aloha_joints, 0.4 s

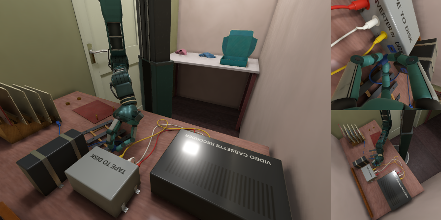R joints -75 -11 107 11 -56 85, 235 355 54, 64 39 -67, 74 -56 38, 15, tips 0 -17 151, 11 7 149, -15 9 151. Torso joints 749. Base. Camera 281 776 438, -45 -73 -52, -86 52 1
[-1.310, -0.193, 1.871, 0.192, -0.982, 1.492, 0.10, 0.000, -0.017, 0.151, 0.011, 0.007, 0.149, -0.015, 0.009, 0.151, 0.749, 0.000, 0.000, 0.000]

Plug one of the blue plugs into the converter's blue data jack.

[-1.314, -0.192, 1.869, 0.183, -0.980, 1.505, 0.00, -0.001, -0.009, 0.148, 0.000, 0.005, 0.144, 0.000, 0.002, 0.143, 0.749, 0.000, 0.000, 0.000]
